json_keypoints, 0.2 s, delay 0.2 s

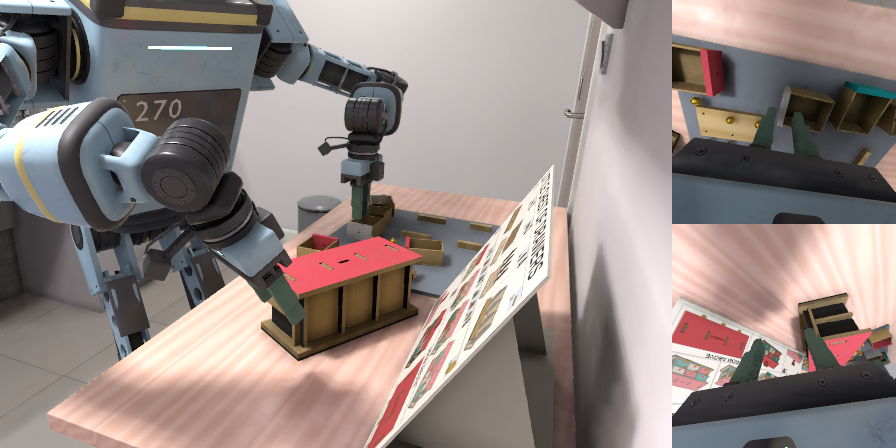R 600 -175 126, 7 49 -87, -99 14 0, 57. L 324 289 73, 0 0 -100, -28 96 0, 24. Base. Camera 1037 -539 426, -65 68 -33, 72 70 3
{"right": {"points": [592.0, -233.7, 230.2, 638.5, -180.2, 126.0, 562.2, -169.2, 126.1]}, "left": {"points": [323.6, 288.9, 193.1, 317.9, 309.8, 73.0, 330.1, 267.9, 73.1]}, "base": [0.0, 0.0, 0.000]}

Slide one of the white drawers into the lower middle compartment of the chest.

{"right": {"points": [592.1, -233.7, 230.1, 638.6, -180.1, 125.9, 562.3, -169.1, 126.0]}, "left": {"points": [324.3, 288.7, 165.6, 318.6, 309.5, 45.6, 330.8, 267.6, 45.7]}, "base": [-0.1, -0.1, 0.000]}
